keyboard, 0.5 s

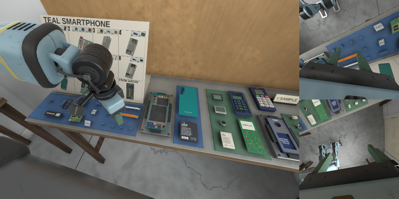R 433 131 -49, 0 100 0, 96 0 -28, 110. L -120 370 235, 1 100 -1, -66 2 75, 49. Base. Head 16 50. Camera 417, 0 77 64, 100 0 0

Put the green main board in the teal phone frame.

L> a123 f1 w16 e36
